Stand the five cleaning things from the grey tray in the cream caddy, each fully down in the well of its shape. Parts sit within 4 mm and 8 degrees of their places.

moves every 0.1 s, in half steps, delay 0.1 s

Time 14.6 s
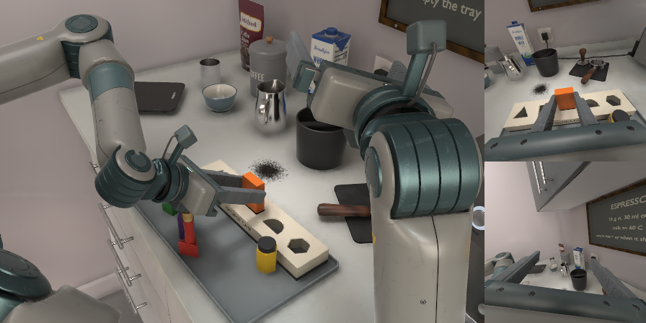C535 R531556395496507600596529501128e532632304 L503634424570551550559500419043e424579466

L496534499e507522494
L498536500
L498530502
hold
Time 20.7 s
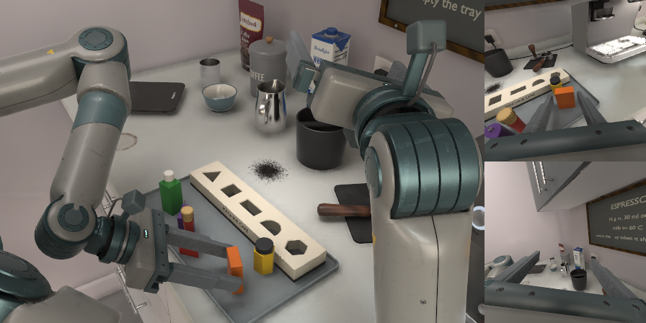C535 R531556395496507600596529501128e533632304 L495642385584551518520500402061e434581452

hold
hold
hold
L500496502497500515500
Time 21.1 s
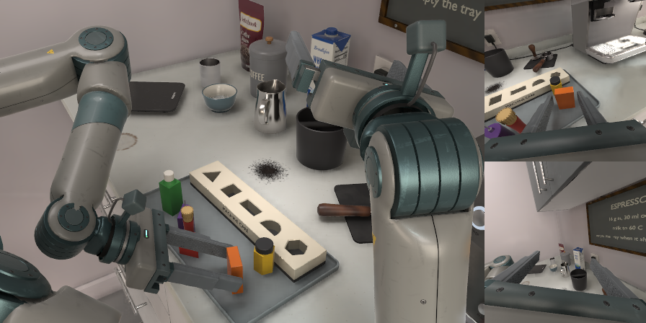C535 R531556395496507600596529501128e533632304 L495642384584551518521500402061e434581452

L502492502494500530500
L503488503491500543500
L502486502489500545500e483456518
L502488500489502545500e486456511
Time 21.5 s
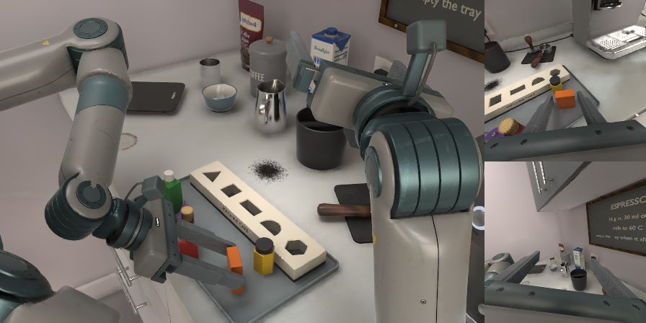C535 R531556395496507600596529501128e533632304 L496641385574565516521501402061e432577454

L502490498489502545500e491466506
L500500498490500541500
L498506498491500535500
L498508498
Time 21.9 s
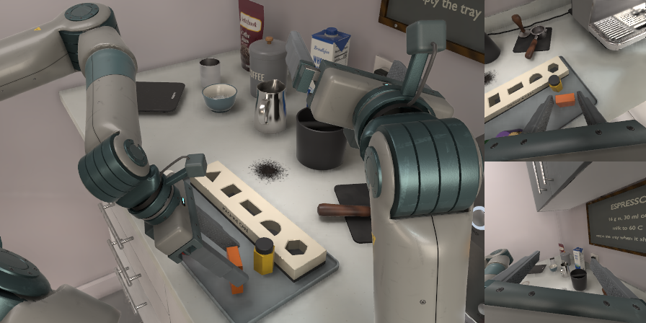C535 R531556395496507600596529501128e532632304 L496641385555582512520500402061e430571455

hold
L498500500498500502500
hold
L498498500
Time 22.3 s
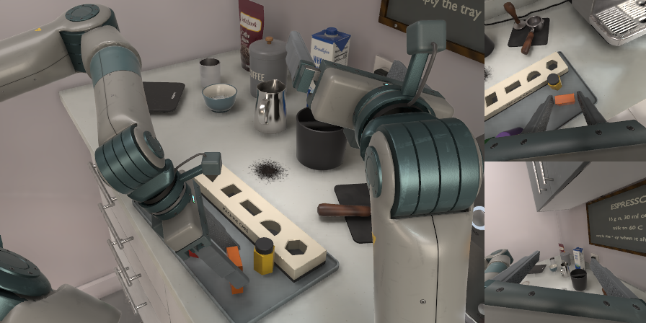C535 R531556395496507600596529501128e532632304 L496642385550586510520500402061e431571455

hold
L496498499500500500460
L496498499500500500460
L496498499500500500460
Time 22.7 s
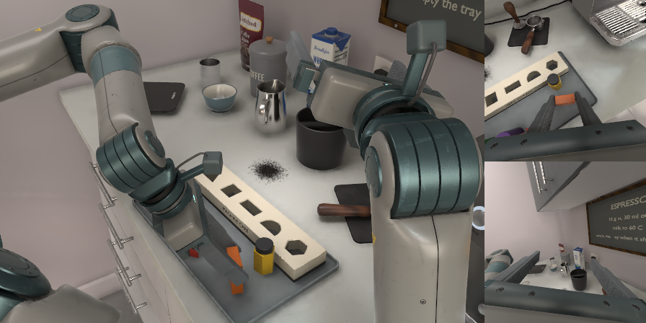C535 R531556395496507600596529501128e532632304 L496642385549586510520500402043e431571455

L498498500500500500490
L498498500500500500490
L498498500500500500490
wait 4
L496474501
L497446505
L500416518502494498500
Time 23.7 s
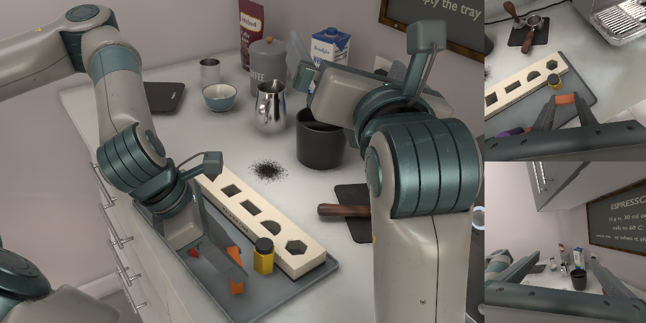C535 R531556395496507600596529501128e532632304 L496641385549586510520500402043e430571456

L504404538502488500500
L508418568500478500500
L514444595500470500500
L517476617500464500500e467488538
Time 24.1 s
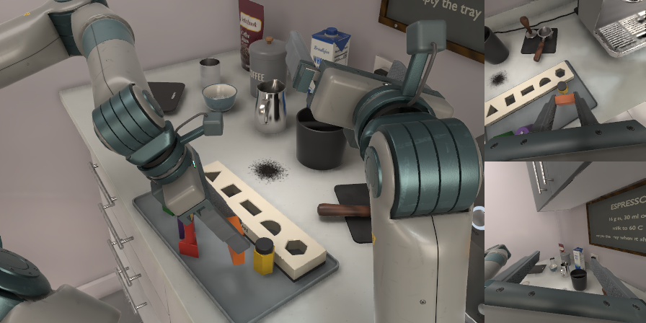C535 R531556395496507600596529501128e532632304 L497627390549586513526500403043e427563457

L518498623500462500500e469498537
L516512623502462500500
L514522616502464498500
L512530594502470500500
